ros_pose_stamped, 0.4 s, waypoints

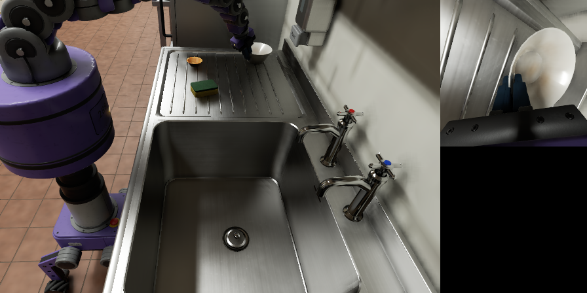R 686 465 935, 38 27 -88, 73 50 47, 7. Base. Camera 460 -706 1472, 8 73 -68, 100 -6 5
pose: {position: {x: 0.6862, y: 0.4655, z: 0.9350}, orientation: {x: 0.450, y: 0.859, z: 0.217, w: 0.110}}
gripper: {position: 0.0073}
base: {forward: 0.0000, left: 0.0000, turn_left: 0.000}

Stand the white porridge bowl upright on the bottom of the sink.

pose: {position: {x: 0.6698, y: 0.4416, z: 0.9906}, orientation: {x: 0.445, y: 0.862, z: 0.216, w: 0.111}}
gripper: {position: 0.0004}
base: {forward: 0.0000, left: -0.0005, turn_left: 0.000}
